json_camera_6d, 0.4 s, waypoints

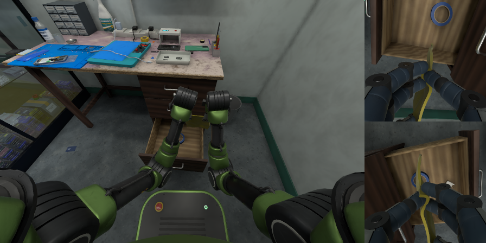R 133 -21 675, -6 51 86, -22 83 -51, 0, tips 0 -6 146, 12 4 148, -12 5 147. L 30 -30 681, 9 52 85, -3 -85 52, 0, tips 0 7 146, 12 -5 147, -12 -4 148. Base. Head 1 52. Camera 995, 0 -62 -79
{"right": {"position": [0.133, -0.021, 0.675], "rotation": [0.975, 0.215, -0.065, -0.217, 0.833, -0.509], "gripper": 0.000, "thumb": [0.000, -0.006, 0.146], "index": [0.012, 0.004, 0.148], "middle": [-0.012, 0.005, 0.147]}, "left": {"position": [0.030, -0.030, 0.681], "rotation": [-0.996, 0.067, 0.060, -0.026, -0.853, 0.522], "gripper": 0.000, "thumb": [0.000, 0.007, 0.146], "index": [0.012, -0.005, 0.147], "middle": [-0.012, -0.004, 0.148]}, "base": [0.000, 0.000, 0.000], "head": [0.011, 0.904]}

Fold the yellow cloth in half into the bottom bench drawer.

{"right": {"position": [0.087, 0.063, 0.740], "rotation": [0.974, 0.213, -0.081, -0.217, 0.761, -0.611], "gripper": 0.000, "thumb": [0.000, 0.005, 0.141], "index": [0.012, -0.005, 0.144], "middle": [-0.012, -0.002, 0.144]}, "left": {"position": [-0.015, 0.055, 0.746], "rotation": [-0.997, 0.064, 0.040, -0.025, -0.781, 0.623], "gripper": 0.000, "thumb": [0.000, -0.005, 0.141], "index": [0.012, 0.002, 0.144], "middle": [-0.012, 0.005, 0.143]}, "base": [0.000, 0.000, 0.000], "head": [0.012, 0.904]}
